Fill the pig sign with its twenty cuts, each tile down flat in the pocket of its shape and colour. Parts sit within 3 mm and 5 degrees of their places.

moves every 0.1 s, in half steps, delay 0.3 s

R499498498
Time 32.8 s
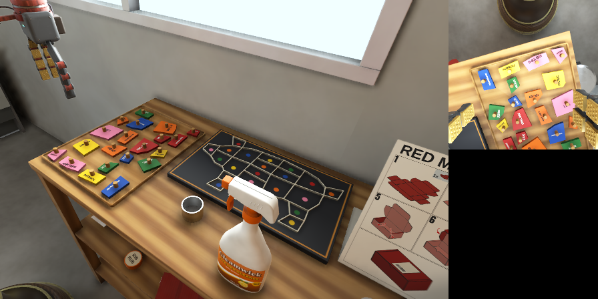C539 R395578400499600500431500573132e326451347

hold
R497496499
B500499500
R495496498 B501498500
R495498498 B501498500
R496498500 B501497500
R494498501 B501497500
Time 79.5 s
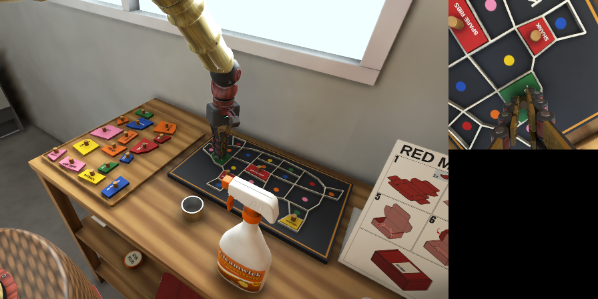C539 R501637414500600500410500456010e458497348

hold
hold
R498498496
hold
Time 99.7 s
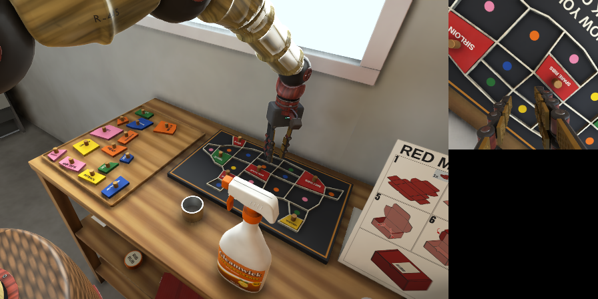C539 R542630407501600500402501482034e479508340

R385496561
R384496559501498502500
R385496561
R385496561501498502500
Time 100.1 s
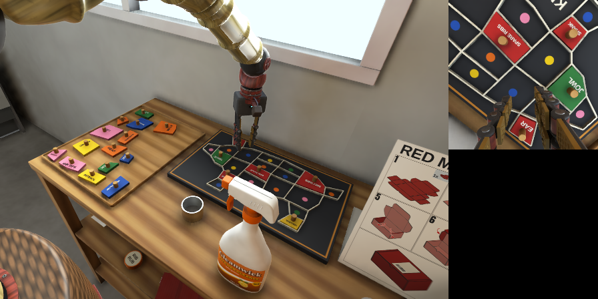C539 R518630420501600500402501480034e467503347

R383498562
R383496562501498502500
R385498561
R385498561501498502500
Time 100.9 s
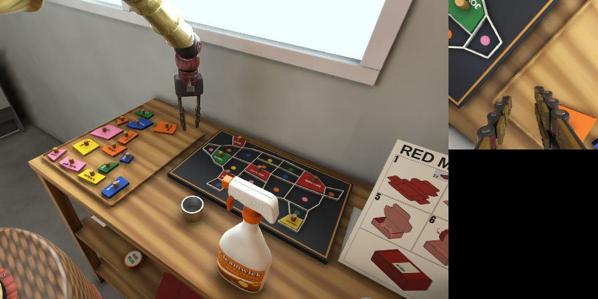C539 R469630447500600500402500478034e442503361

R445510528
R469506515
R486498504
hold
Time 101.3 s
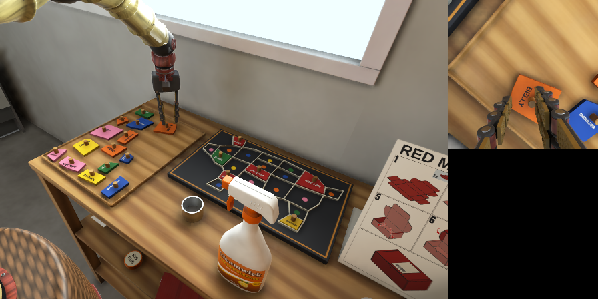C539 R449634457500600499403500477034e431509368

R500496496
hold
hold
hold
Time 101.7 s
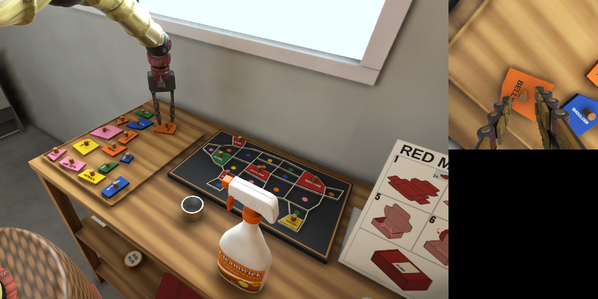C539 R447634459500600500403500477034e429511369

R502496495
hold
hold
R501496497
hold
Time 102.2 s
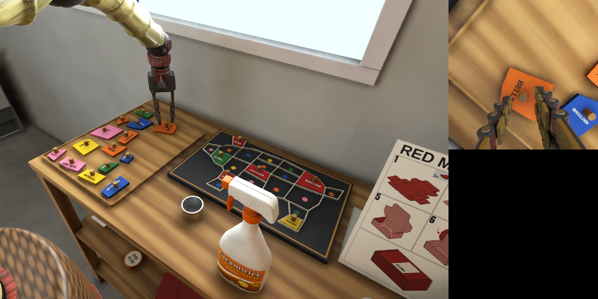C539 R447634459500600500403500477034e429511369

R501496497502500499466
R500508496
R500528496
R500532496
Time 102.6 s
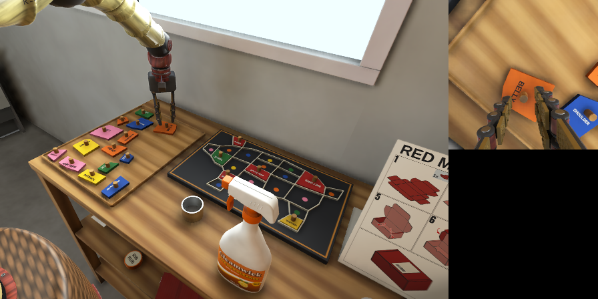C539 R447634459500600500403500477034e429511369

R499516498500500500500
hold
hold
R500494496
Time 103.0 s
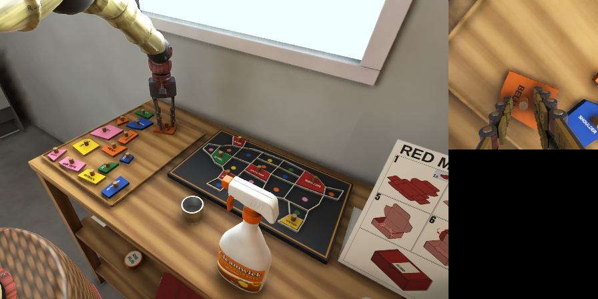C539 R447640459500600500403500477028e430514370

hold
hold
R501484497
R500468496
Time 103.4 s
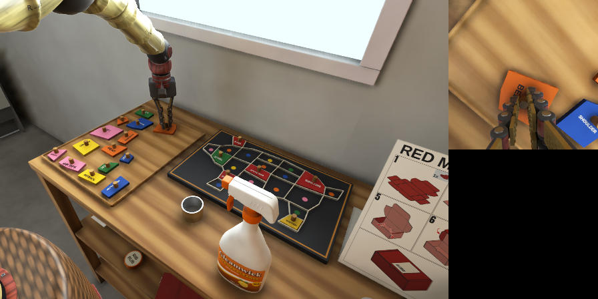C539 R447640459500600500403500477011e430514370

R508448489500502500500
R519440480500506500500
R542444462500516500500
R563456446498526501500
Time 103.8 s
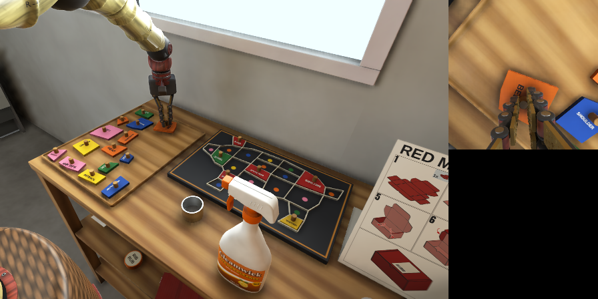C539 R447636459500600500403500477010e430512370

R586476429498542501500
R598490418500554500500
R605496413500560500500
R605494413500560500500
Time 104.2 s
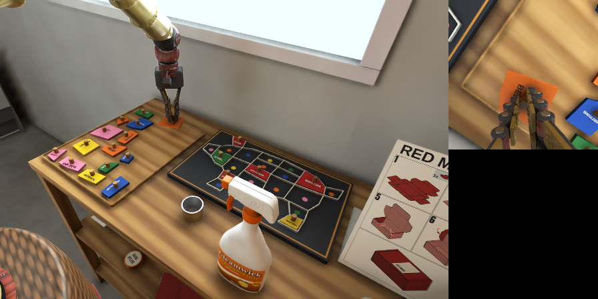C539 R458626451500600500400500491010e433502364

R604496411500562500500
R606496410497562499500
R606496410497562499500
R605496413499562498500
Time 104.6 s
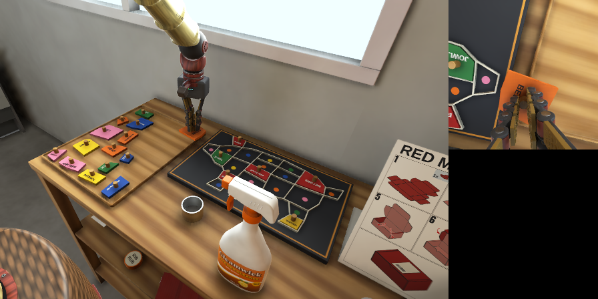C539 R480626433499600501406499534010e444496355

R604498411500562500500
R607496412500560500500
R607494412499560498500
R604496411499562498500
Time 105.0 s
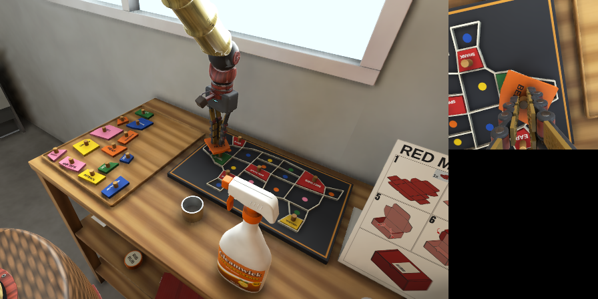C539 R502626415500600500430500572010e455492346

R604496411499562498500
R603498414500560500500
R592502423500552500500
R578508435499540498500
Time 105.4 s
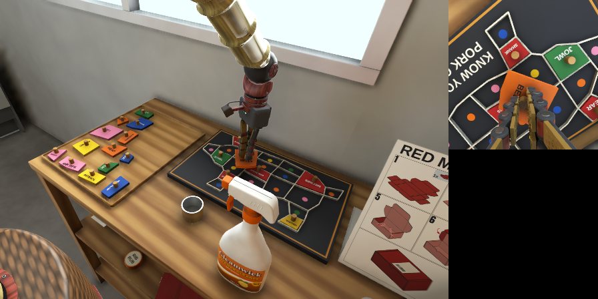C539 R524626398500600500468499595010e467492337

R553518453499526498500
R531526472499514498500
R512526488
R500520496
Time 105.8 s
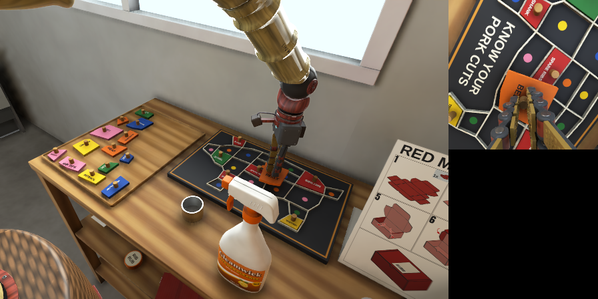C539 R542628383499600500502500600010e477495329

R497508499
hold
hold
hold
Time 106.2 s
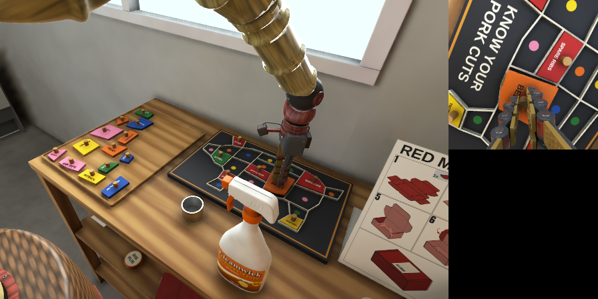C539 R545633381500600500506500600010e481498328

hold
hold
R497496499
hold
R497496499
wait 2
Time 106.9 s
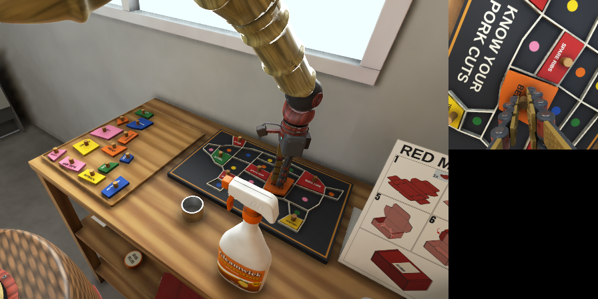C539 R545634381500600500506500600010e481499329

R499500498500502500500
R499504498500506500500
R498508496500506500500
R498508496
R498508496
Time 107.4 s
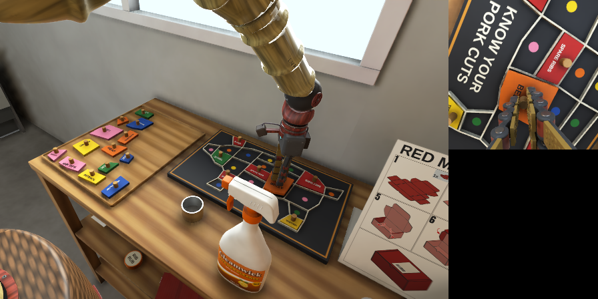C539 R545634381500600500506500600010e481499329

R499508498
R499508498
hold
hold
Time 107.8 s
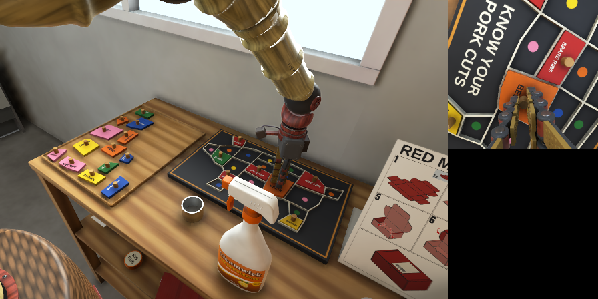C539 R545636381500600500509500600010e481500329

R499500498500500500524
hold
hold
R499498498
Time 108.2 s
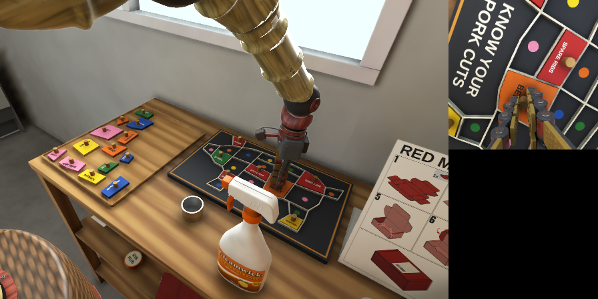C539 R545637381500600500509500600010e482501330

hold
R498490496
R498486496
R496478497
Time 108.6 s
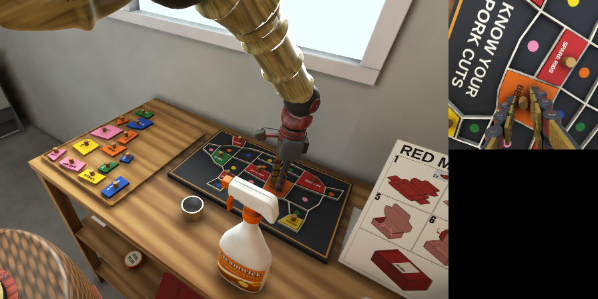C539 R545638381500600500509500600025e482501330

R492468497
R481464498
R457470498
R430480498
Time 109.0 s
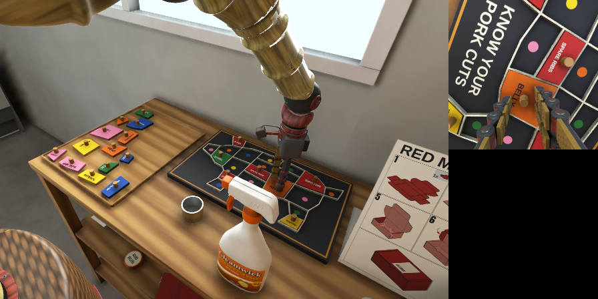C539 R545635381500600500509500600034e481500329

R399488497
R379492497
R368496496
R365498495
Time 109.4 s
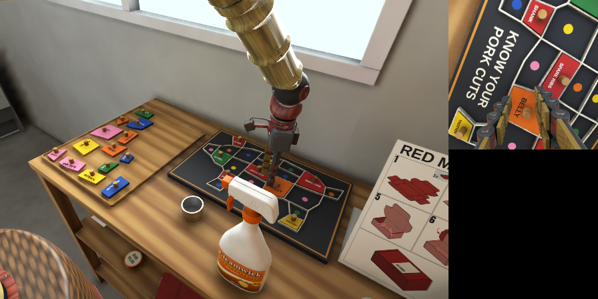C539 R534630380500600500509500600034e475493328

R365498495501500502500
R365498495
R365496495
R365496495
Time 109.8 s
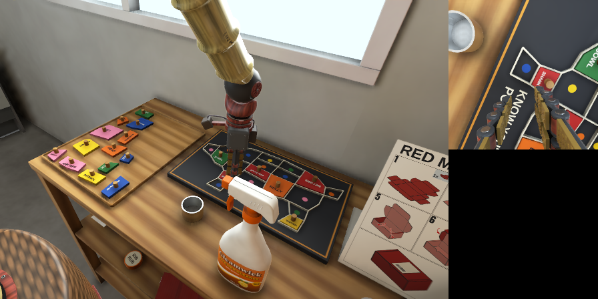C539 R507630380501600500509500600034e461483328

R365496495
R364498493
R365498495
R363500496
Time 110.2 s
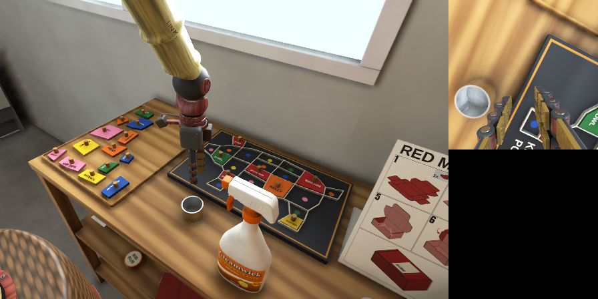C539 R479630379501600500509500600034e447476327

R363506496
R368510496
R381514496
R399514497
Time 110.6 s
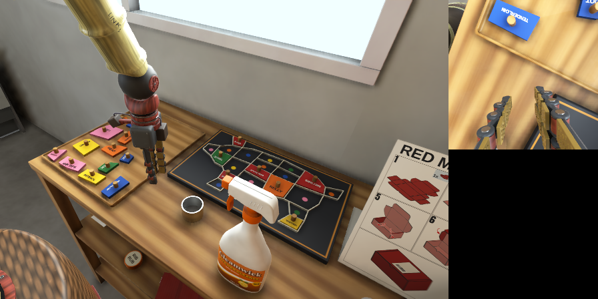C539 R450630378501600500509500600034e432471327

R430512498
R459508497
R481504498
hold
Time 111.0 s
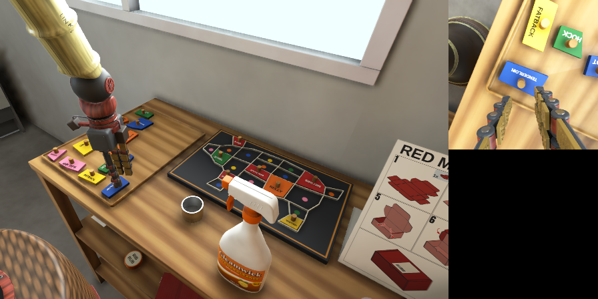C539 R427633377501600500509500600034e420471329

hold
hold
hold
R501518497501502502466
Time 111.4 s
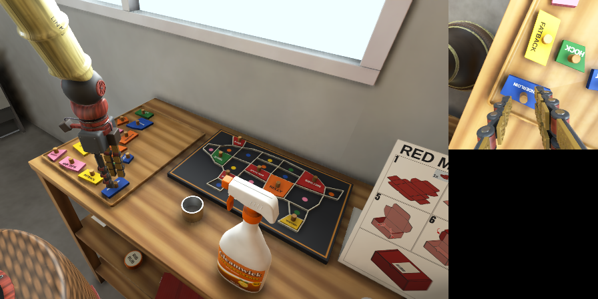C539 R424635377500600500509500600034e417472330

R500536496
R500530496500500500500
hold
hold
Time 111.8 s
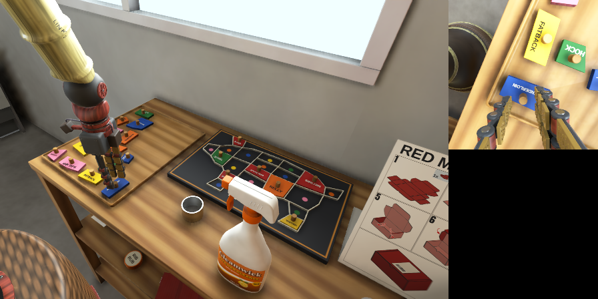C539 R424637377500600500510500600034e417473331

hold
hold
hold
hold
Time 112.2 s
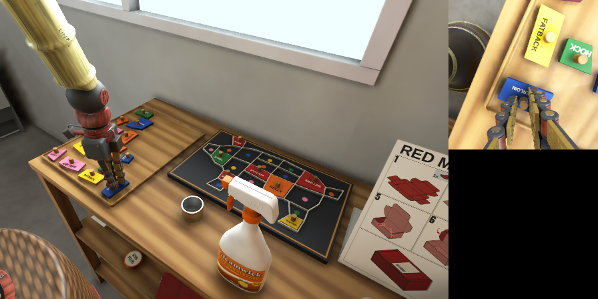C539 R424640377500600500509500600013e418475333

hold
R501484497
R501470497
R511452499
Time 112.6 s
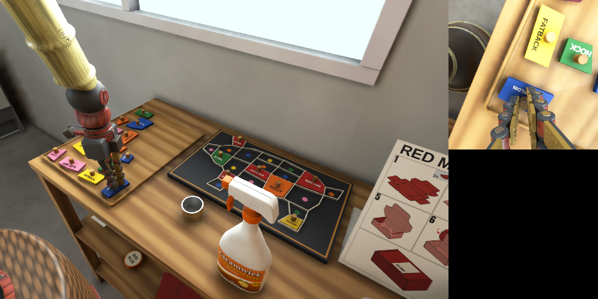C539 R424640377500600500509500600011e418475333

R524444500500496500500
R551444505500488500500
R579458507500480500500
R605474512499470498500
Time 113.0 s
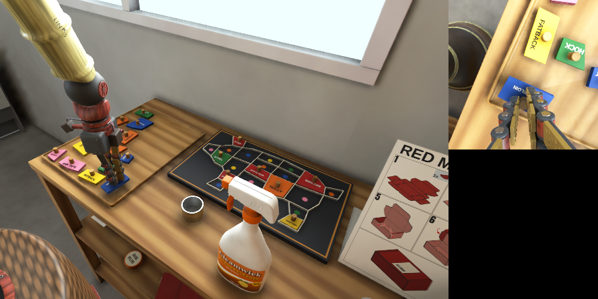C539 R425633377500600500509500600010e418472330

R621490513499462498500
R628496517499456498500
R629498515499454498500
R629498515500454496500
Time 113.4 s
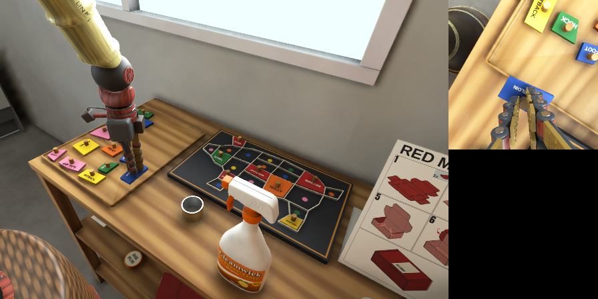C539 R442626379499600500492500600010e425468325

R630498514500454496500
R630496514501454497500
R630498514501454497500
R629498516501454497500
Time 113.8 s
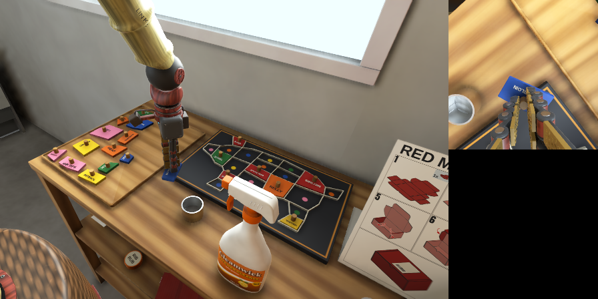C539 R469626384499600500461500592010e438472328

R629498515500454496500
R629496516500454496500
R629498515501454497500
R627498515501454497500
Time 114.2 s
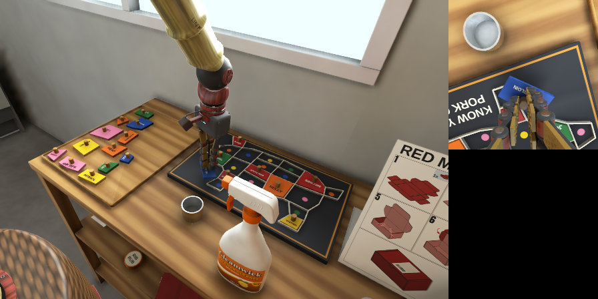C539 R496626387499600500433499574010e452479330

R629498515501454497500
R629496515501454497500
R624498514501456497500
R611504514501462497500
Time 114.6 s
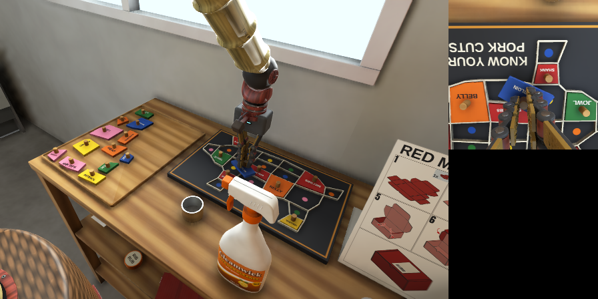C539 R523626391499600500412499548010e466488332

R592510512501470497500
R564520505501482497500
R537526503501490497500
R516526501
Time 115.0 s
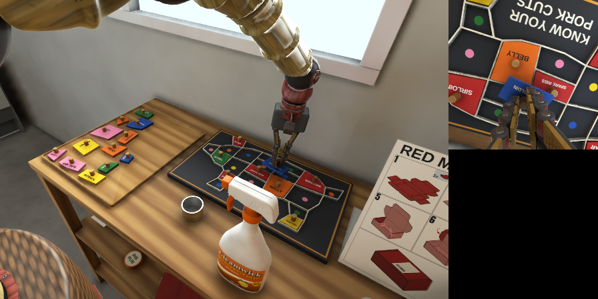C539 R548627395499600500402499520010e479501334

R503520501
R497510499
hold
hold
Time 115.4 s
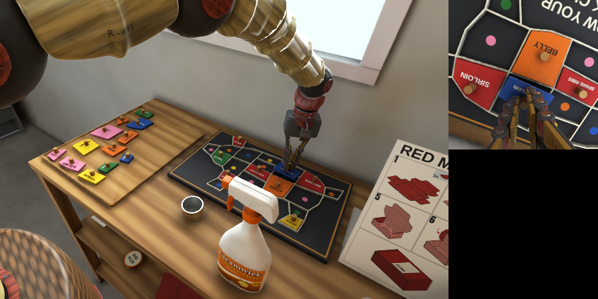C539 R555633396500600500401500514010e485510336

hold
R499496498500498500500
R498500496500492500500
R497504495500486500500
R497508495
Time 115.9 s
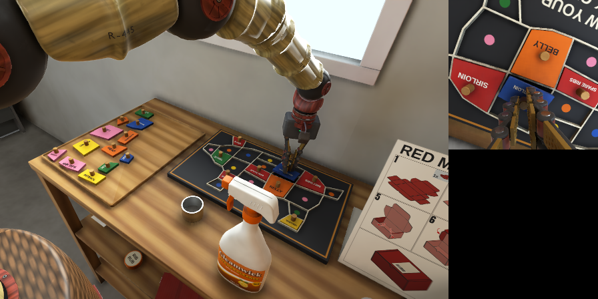C539 R555634396500600500401500514010e485511336

R500508496500496500500
R500508496
R499508498
R497506499
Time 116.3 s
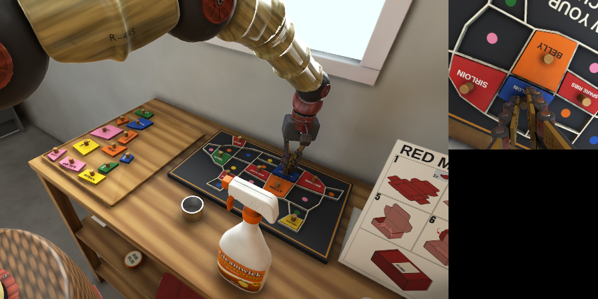C539 R555635396500600500400500507010e486512336

hold
hold
R498500496500500500524
hold
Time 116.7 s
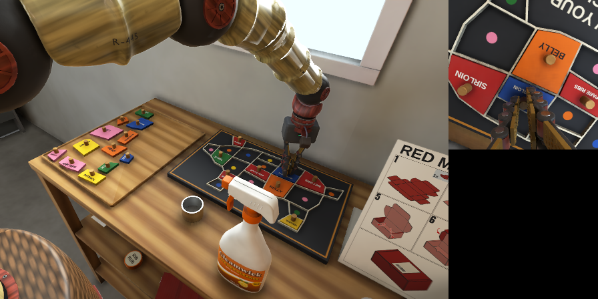C539 R555637396500600500400500507010e486514337

hold
hold
hold
hold
hold
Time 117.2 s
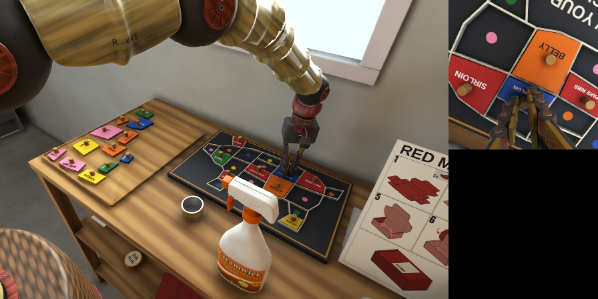C539 R555637396500600500400500507015e486514337

hold
hold
hold
R499494498
hold
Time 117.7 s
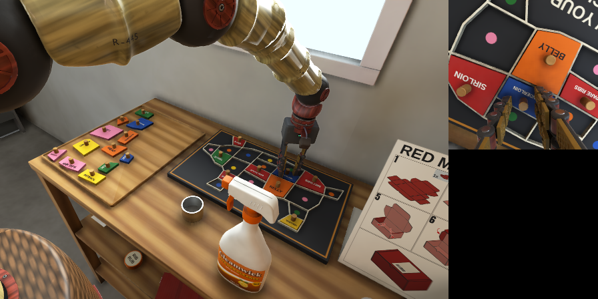C539 R555638396500600500400500507034e486514337

R497492499
R496486497
R496476497
R493466499
R480462500500502500500
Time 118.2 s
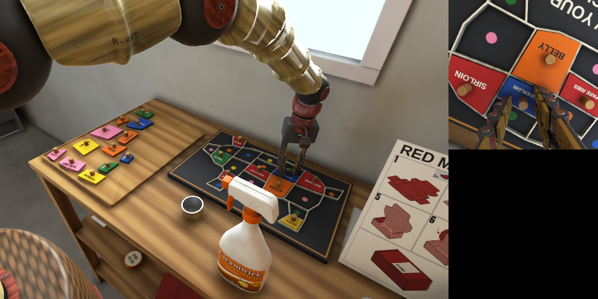C539 R555637396500600500400500507034e486513337

R455470503500510500500
R427480506500518500500
R399488510500528500500
R380494512501536502500
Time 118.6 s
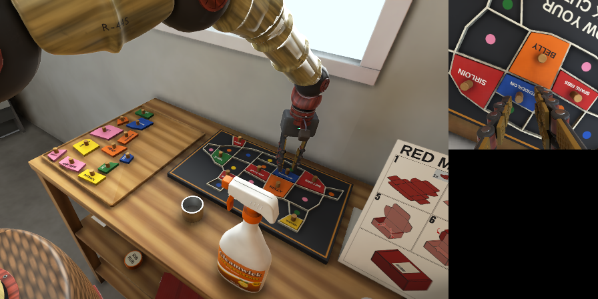C539 R552631396500600500400500508034e484509336

R370498515501542502500
R369498513501546502500
R367496514501546502500
R369496513501546502500
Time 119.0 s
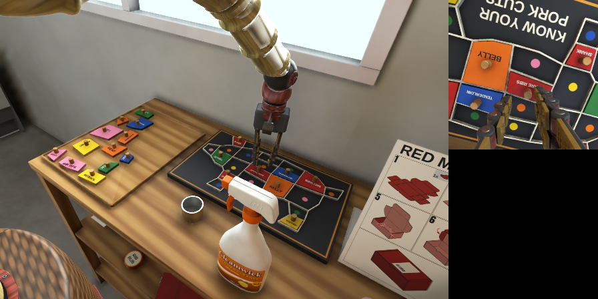C539 R531630398500600500404500530034e474498337

R369496513499546503500
R369496513499546503500
R367496514501546502500
R367496514501546502500
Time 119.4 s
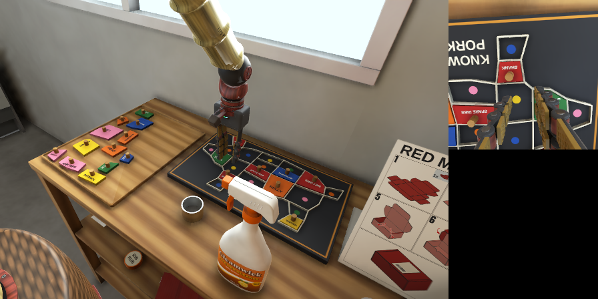C539 R503630401501600500420501559034e459489338

R367496514502548504500
R370496515502548504500
R369498513502546504500
R369500513501546502500
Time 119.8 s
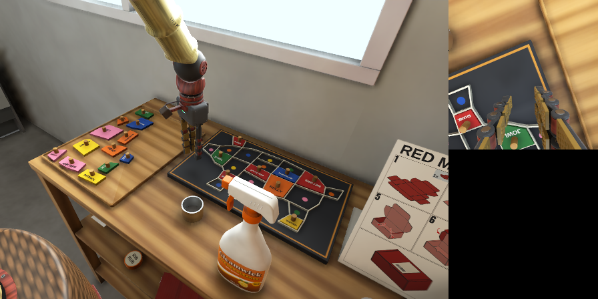C539 R476629405501600500443501582034e445483340

R367506514499546503500
R372510514499544503500
R386514512502538504500
R407514509502530504500
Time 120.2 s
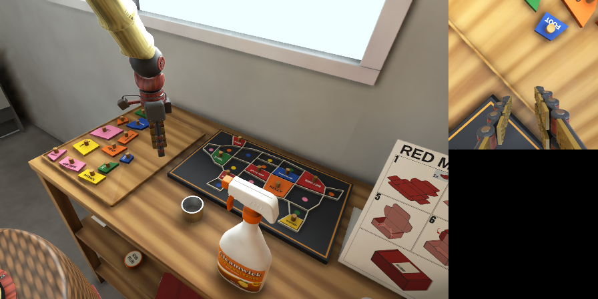C539 R448630407501600500474500597034e431480342

R436510506501518502500
R462506505501510502500
R483502501
hold
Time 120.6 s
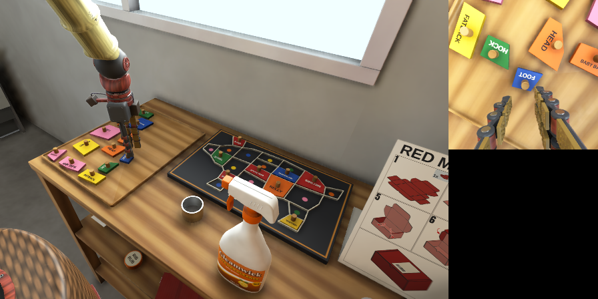C539 R426633410501600500499500600034e419481345

hold
hold
hold
R500516496500500500466
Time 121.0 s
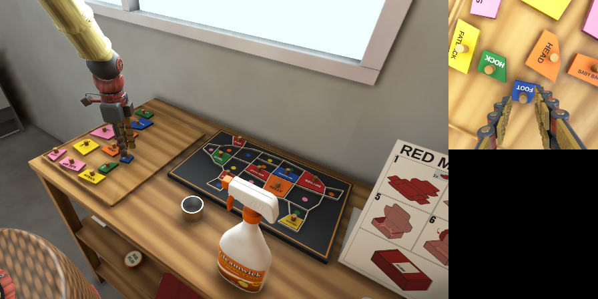C539 R423634410500600500502500600034e416482346

R500534496
R500530496
R501508497
hold
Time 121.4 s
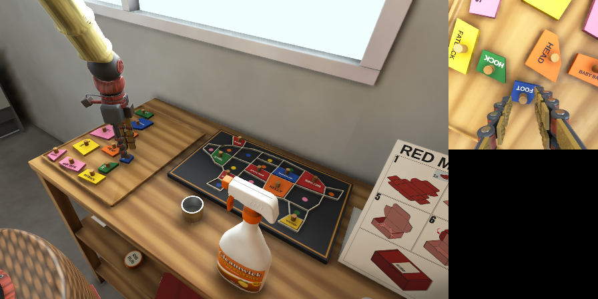C539 R423637410500600500502500600034e417483346

R499496494
hold
hold
R500484500
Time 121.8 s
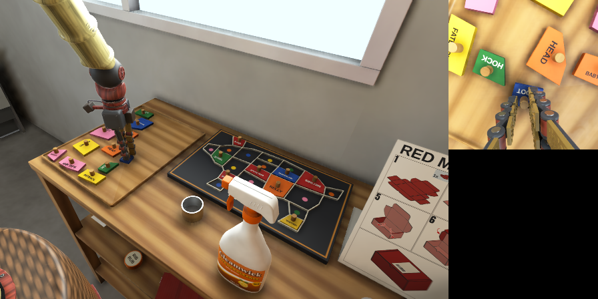C539 R423640410500600500502500600012e417485348

R503470496
R510452493502498499500
R524442486500494500500
R551444481500484500500
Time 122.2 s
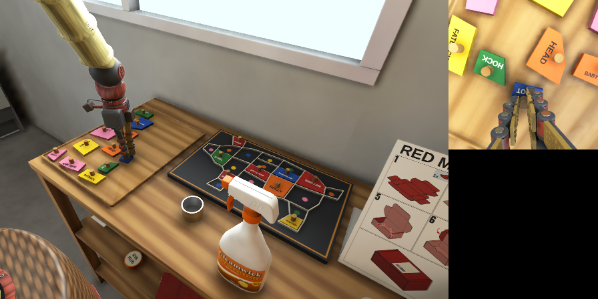C539 R423638410500600500502500600010e417485348

R578456472500472500500
R602476463500456500500
R618490455499444498500
R626496454499436498500
